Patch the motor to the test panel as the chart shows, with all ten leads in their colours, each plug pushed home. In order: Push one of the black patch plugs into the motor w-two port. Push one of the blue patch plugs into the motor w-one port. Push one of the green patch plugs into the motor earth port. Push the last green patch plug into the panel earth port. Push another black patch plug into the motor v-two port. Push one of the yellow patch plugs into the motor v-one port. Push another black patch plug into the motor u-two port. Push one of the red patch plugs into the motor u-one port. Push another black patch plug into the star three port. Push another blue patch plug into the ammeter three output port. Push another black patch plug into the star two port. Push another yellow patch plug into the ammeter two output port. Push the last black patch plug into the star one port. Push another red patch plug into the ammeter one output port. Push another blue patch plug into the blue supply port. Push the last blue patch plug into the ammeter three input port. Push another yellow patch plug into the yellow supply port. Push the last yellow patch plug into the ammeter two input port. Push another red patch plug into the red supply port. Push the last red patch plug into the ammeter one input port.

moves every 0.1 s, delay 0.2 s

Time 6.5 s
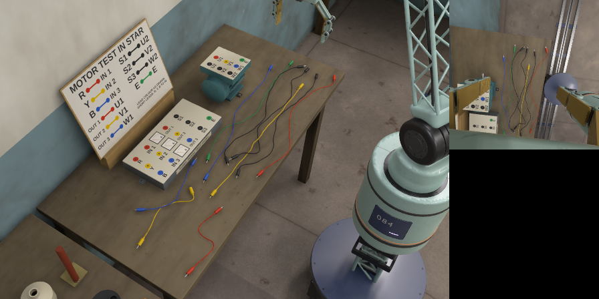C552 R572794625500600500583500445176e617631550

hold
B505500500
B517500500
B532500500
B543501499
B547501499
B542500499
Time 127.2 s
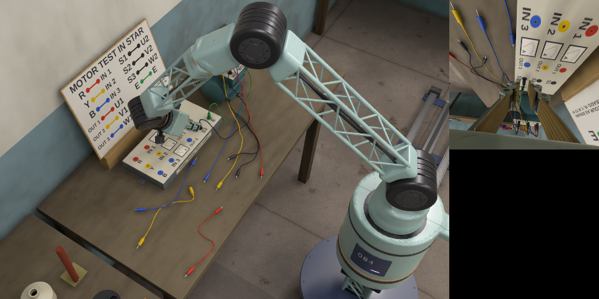C552 R473837552532581550415501553024e528686491

R511494476473498516500
R511499479474498515500
R508504483476499513500
R508506485477499512500
R508507486477499512500
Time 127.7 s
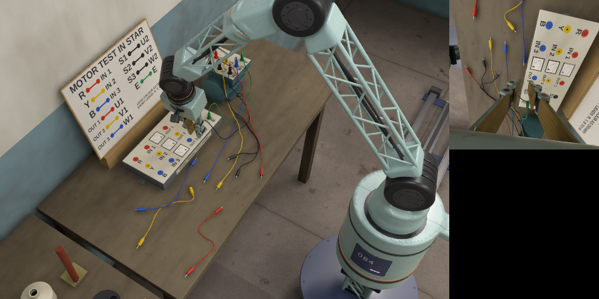C552 R478834540507599513413500549024e551669499

R508508488478498512500
R507509489478498511500
R508510488478499511500
R508512488477499511500
R508513488476498512500
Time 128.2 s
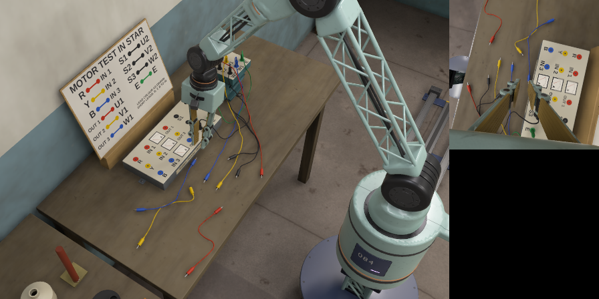C552 R483839533487596476411500546024e560668513

R507515488475498512500
R509518484474498512500
R510523481474498512500
R509523482480499509500
R507522484488499506500
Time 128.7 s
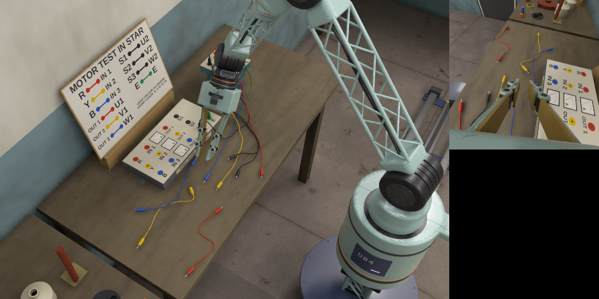C552 R487848524471573438409500542024e555683538

R505517488
R502512495498500500500
R501505498
hold
hold
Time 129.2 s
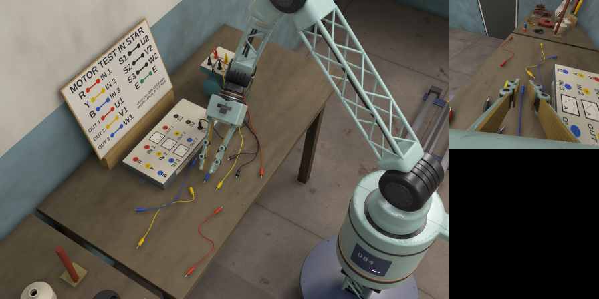C552 R489855519468564430409500542024e550692547

hold
hold
R500507500
R501513501
R500516501
R500512500
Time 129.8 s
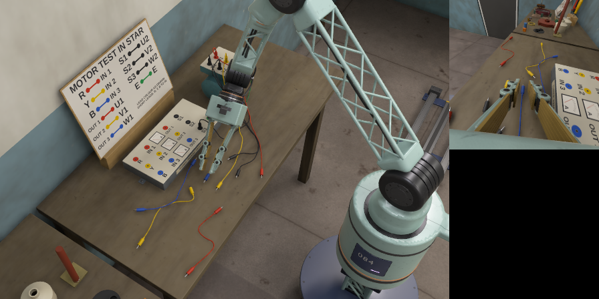C552 R489857519468565431409500542024e549694548

R500509500500501500500
R500505500500501500476
hold
hold
hold
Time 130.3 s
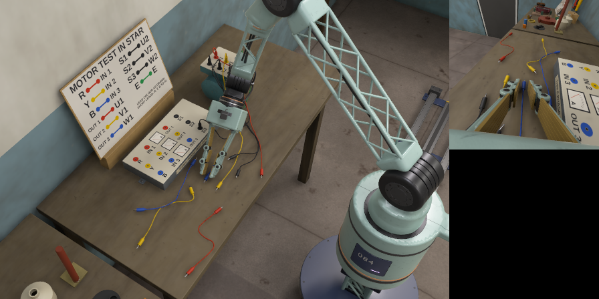C552 R489862519467564430409500542021e547698550

hold
hold
R500499500
R500494500
R500486502501500500500
